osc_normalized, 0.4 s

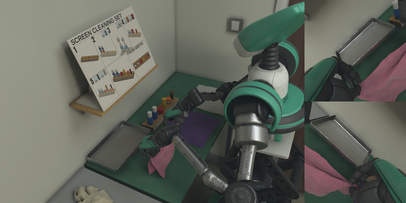R 387 133 128, 1 0 -100, 99 13 1, 0, tips 17 44 121, 24 59 124, 6 57 124, -10 43 56, -22 42 51. L 387 324 128, 2 -1 -100, -99 14 -2, 0, tips 16 -44 121, 23 -58 125, 6 -55 124, -10 -43 56, -22 -42 51. Base. Camera -90 1070 1029, 43 -70 -57, -87 -49 -5

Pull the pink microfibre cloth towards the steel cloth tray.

[-0.001, 0.003, 0.010, 0.000, 0.000, 0.000, 1.00, 0.000, 0.000, 0.000, 0.000, 0.000, 0.000, 0.000, 0.000, 0.000, 0.000, 0.000, 0.000, 0.000, 0.000, 0.000, -0.002, 0.000, 0.007, 0.000, 0.000, 0.000, 1.00, 0.000, 0.000, 0.000, 0.000, 0.000, 0.000, 0.000, 0.000, 0.000, 0.000, 0.000, 0.000, 0.000, 0.000, 0.000, 0.000, 0.000, 0.000]
